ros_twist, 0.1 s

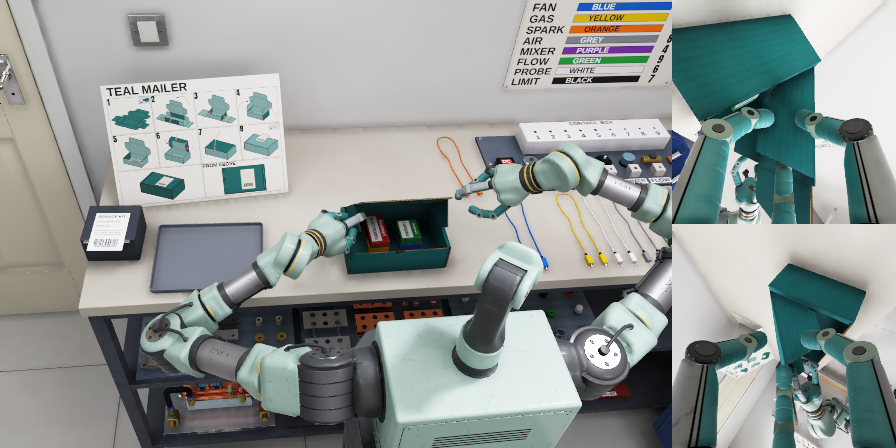R 517 -154 997, 42 57 -71, -89 42 -20, 40, tips 0 -28 146, 24 14 147, -24 14 147. L 515 106 937, 68 -62 -38, 70 71 10, 26, tips 0 21 146, 18 -10 147, -18 -11 147. Base. Camera -453 302 1977, 68 -11 -73, -12 -99 4

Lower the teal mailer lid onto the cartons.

right_twist: {linear: {x: 0.099, y: 0.045, z: 0.056}, angular: {x: -0.26, y: 0.91, z: -0.21}}
right_gripper: {position: 0.040}
right_thumb: {thumb_x: 0.000, thumb_y: 0.000, thumb_z: 0.000}
right_index: {index_x: 0.000, index_y: 0.000, index_z: 0.000}
right_middle: {middle_x: 0.000, middle_y: 0.000, middle_z: 0.000}
left_twist: {linear: {x: 0.000, y: 0.000, z: 0.000}, angular: {x: 0.00, y: 0.00, z: 0.00}}
left_gripper: {position: 0.026}
left_thumb: {thumb_x: 0.000, thumb_y: 0.000, thumb_z: 0.000}
left_index: {index_x: 0.000, index_y: 0.000, index_z: 0.000}
left_middle: {middle_x: 0.000, middle_y: 0.000, middle_z: 0.000}
cmd_vel: {linear: {x: 0.000, y: 0.000}, angular: {z: 0.00}}
